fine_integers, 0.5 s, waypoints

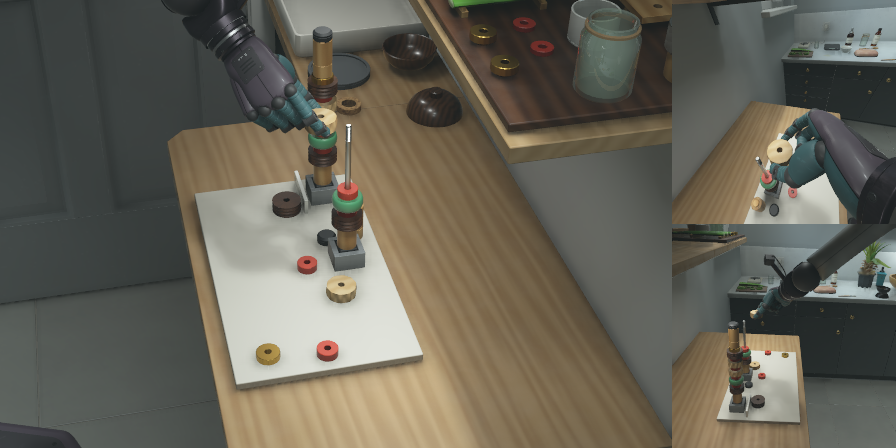R 611 117 271, 60 23 -77, 36 -93 0, 24, tips 15 19 124, 15 71 125, 7 45 63, -10 43 56, -22 42 51. Base. Camera 815 -1091 1061, -12 78 -62, 99 15 1
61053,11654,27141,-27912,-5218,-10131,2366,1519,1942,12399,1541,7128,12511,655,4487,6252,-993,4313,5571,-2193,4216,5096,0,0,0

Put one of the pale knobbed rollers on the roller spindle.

63957,14045,27046,-27905,-5212,-10146,868,1619,3520,12096,1707,5652,12189,656,4489,6243,-1004,4338,5548,-2139,4177,5095,-3,-3,0
